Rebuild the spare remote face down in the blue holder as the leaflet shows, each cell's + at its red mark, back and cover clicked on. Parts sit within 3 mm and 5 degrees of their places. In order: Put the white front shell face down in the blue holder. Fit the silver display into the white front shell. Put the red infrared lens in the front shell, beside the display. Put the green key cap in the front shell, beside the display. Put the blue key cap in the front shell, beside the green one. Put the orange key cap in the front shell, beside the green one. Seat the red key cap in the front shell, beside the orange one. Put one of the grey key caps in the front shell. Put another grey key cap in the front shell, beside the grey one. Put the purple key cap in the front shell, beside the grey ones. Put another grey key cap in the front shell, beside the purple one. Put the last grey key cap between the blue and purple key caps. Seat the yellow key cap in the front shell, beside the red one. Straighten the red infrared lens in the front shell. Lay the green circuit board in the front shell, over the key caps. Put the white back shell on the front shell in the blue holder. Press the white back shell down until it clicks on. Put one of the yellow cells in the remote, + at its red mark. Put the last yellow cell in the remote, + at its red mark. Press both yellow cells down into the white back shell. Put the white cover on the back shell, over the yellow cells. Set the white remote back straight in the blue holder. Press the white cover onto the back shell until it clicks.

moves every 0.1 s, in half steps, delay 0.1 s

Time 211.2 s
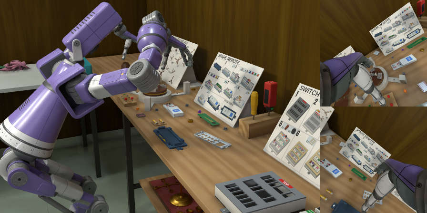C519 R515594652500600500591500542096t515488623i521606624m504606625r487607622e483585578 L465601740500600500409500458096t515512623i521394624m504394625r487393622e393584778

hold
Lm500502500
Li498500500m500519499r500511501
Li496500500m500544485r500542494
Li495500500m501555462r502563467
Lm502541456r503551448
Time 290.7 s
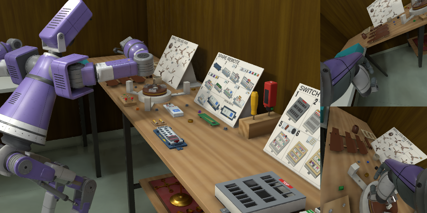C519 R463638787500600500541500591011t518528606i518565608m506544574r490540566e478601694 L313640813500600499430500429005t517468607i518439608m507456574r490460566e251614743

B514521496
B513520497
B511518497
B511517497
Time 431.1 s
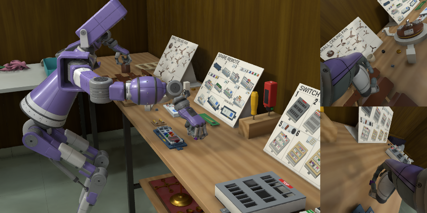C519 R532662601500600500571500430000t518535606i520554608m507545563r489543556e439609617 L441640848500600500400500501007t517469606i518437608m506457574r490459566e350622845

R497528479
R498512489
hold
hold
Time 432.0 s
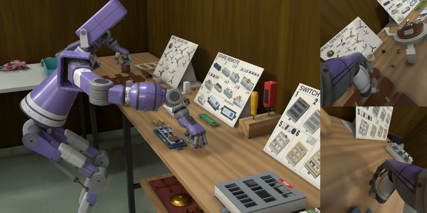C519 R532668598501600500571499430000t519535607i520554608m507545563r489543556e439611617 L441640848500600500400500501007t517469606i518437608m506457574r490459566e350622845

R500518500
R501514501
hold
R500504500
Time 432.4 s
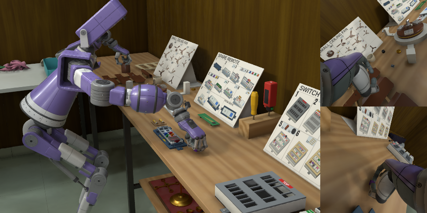C519 R532671598500600500571500430000t519535607i520554608m507545563r489543556e440612618 L441640848500600500400500501007t517469606i518437608m506457574r490459566e350622845

hold
hold
hold
Rt501504498i500496497
Rt500501500i500499500
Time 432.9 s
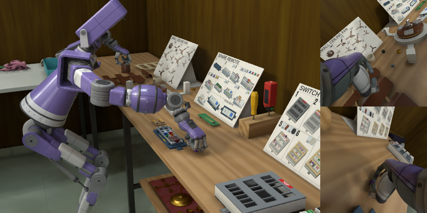C519 R532671598500600500571500430000t519535607i520554608m507545563r489543556e440612618 L441640848500600500400500501007t517469606i518437608m506457574r490459566e350622845

Rt500499500i500501500
Rt500498500i500502500
Rt500497500i500502500
Rt500497500i500503500
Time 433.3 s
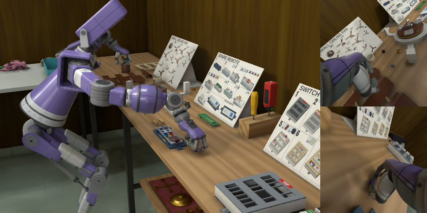C519 R532671598500600500571500430002t519533607i520556608m507545563r489543556e439612618 L441640848500600500400500501007t517469606i518437608m506457574r490459566e350622845

Rt499492500i499510500m500499504r500498504
Rt499495500i498510500m500500506r501497506
Rt499498500m500500506r501497507
Rm499500506r500499505
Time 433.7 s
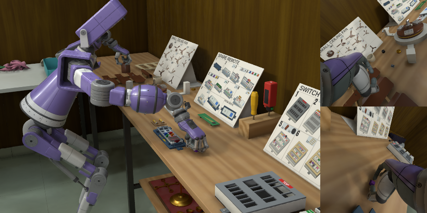C519 R532671598500600500571500430014t518526607i519565608m507544568r490541561e439612618 L441640848500600500400500501007t517469606i518437608m506457574r490459566e350622845

Ri499501500m499499505r500500504
hold
Rm500500502
hold
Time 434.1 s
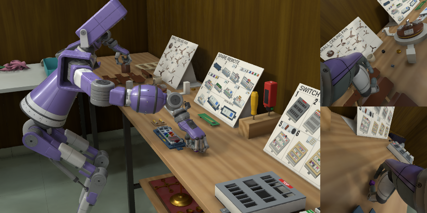C519 R532671598500600500571500430013t518527607i518567608m506544574r490540566e440612618 L441640848500600500400500501007t517469606i518437608m506457574r490459566e350622845

hold
R500494500
R500486500
R500470503500498500500
R502452509500494500500
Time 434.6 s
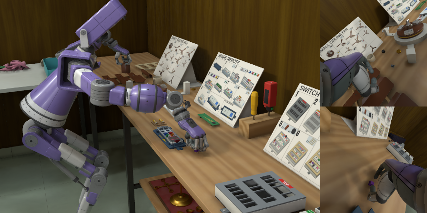C519 R532668598500600500571500430013t518527607i518567608m506544574r490540566e439611617 L441640848500600500400500501007t517469606i518437608m506457574r490459566e350622845

R505430517500486500500
R507414529500476500500e493472495
R511416549500464500500
R516430569500452500500
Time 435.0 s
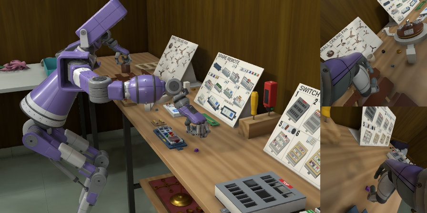C519 R534652604500600500582500442013t518527607i518567608m506544574r490540566e438607617 L441639848500600500400500501007t517469606i518437608m506457574r490459566e350622845

R520460586500440500500
R522480598500432500500
R523494602501430501500
R526496608503428500500
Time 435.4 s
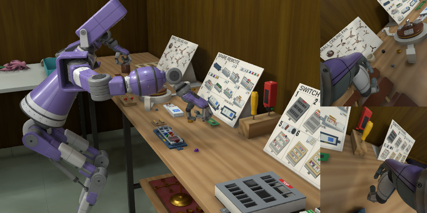C519 R538646624500600499599500485013t518527607i518567608m506544574r490540566e440606618 L441640848500600500400500501007t517469606i518437608m506457574r490459566e350622845

R525496604503430500500e534496521
R525496606501428499500
R525494606500426500500
R525496604500430500500
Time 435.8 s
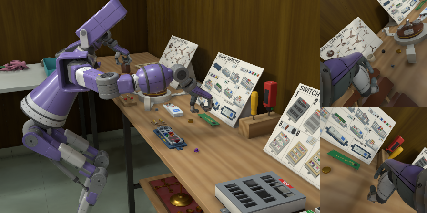C519 R543645646500600500593500535013t518527607i518567608m506544574r490540566e449606623 L441639848500600500400500501007t517469606i518437608m506457574r490459566e350622845

R524496599503432500500
R521498591503438500500
R516498569500454500500
R511500546500470500500
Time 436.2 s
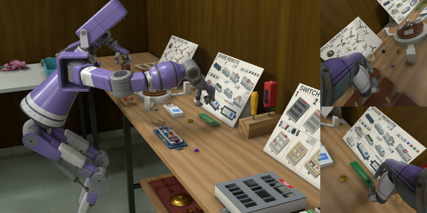C519 R548645664500600500570500572013t518527607i518567608m506544574r490540566e461607635 L441640848500600500400500501007t517469606i518437608m506457574r490459566e350622845

R504498520500484500500
hold
hold
hold
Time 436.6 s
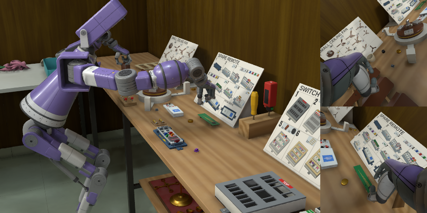C519 R548644667500600500565500576013t518527607i518567608m506544574r490540566e463607637 L441640848500600500400500501007t517469606i518437608m506457574r490459566e350622845

B500499500
B499496500
B497491500
B495486501
B494482501
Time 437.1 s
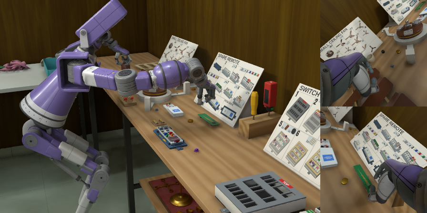C519 R548644665500600500565500576013t518527607i518567608m506544574r490540566e463607634 L440640846500600500400500501007t517469606i518437608m506457574r490459566e349622841

B493478501
B491474500
B490471500
B489468501
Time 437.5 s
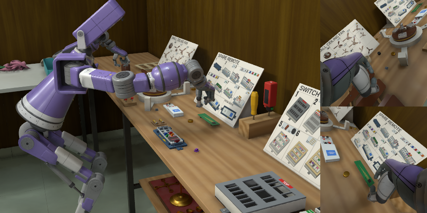C519 R546644655500600500565500576013t518527607i518567608m506544574r490540566e460607623 L438640836500600500400500501007t517469606i518437608m506457574r490459566e346622831

B489465501
B488463501
B487462501
B487461501
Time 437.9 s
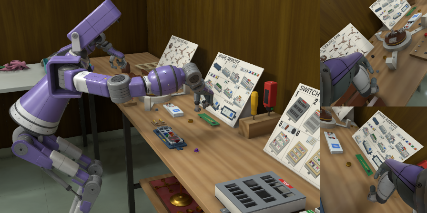C519 R542644641500600500564500577013t518527607i518567608m506544574r490540566e457607608 L434640821500600500400500501007t517469606i518437608m506457574r490459566e342622815

B487460501
B487460501
B487462501
B488463500
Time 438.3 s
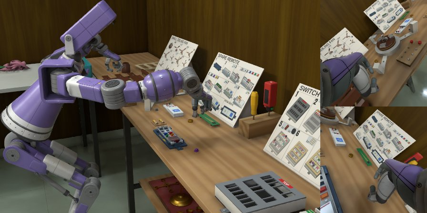C519 R538644624500600500564500577013t518527607i518567608m506544574r490540566e453607592 L429639804500600500400500501007t517469606i518437608m506457574r490459566e338622798

R500500503 B489465500
B489468501
B490471501
B491474501
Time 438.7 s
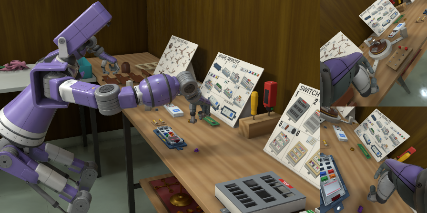C519 R535645610500600501564500577013t518527607i518567608m506544574r490540566e450607578 L426639790500600500400500500007t517469606i518437608m506457574r490459566e334622784

B493477500
B494481500
B495485500
B497490501
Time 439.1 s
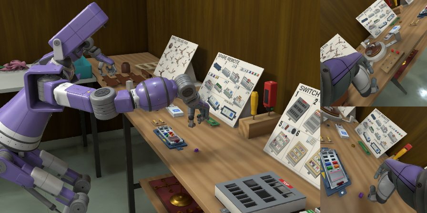C519 R533645601500600501564500577013t518527607i518567608m506544574r490540566e448607569 L424639781500600500400500500007t517469606i518437608m506457574r490459566e332622776

hold
hold
R501500501
hold
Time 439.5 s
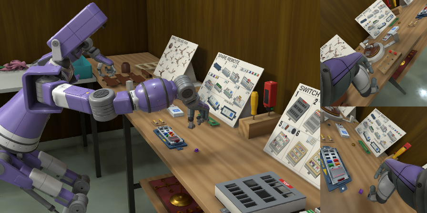C519 R533645600500600500564500577013t518527607i518567608m506544574r490540566e448607568 L423640779500600500400500500007t517469606i518437608m506457574r490459566e332622775

hold
hold
hold
R502536493i500499499
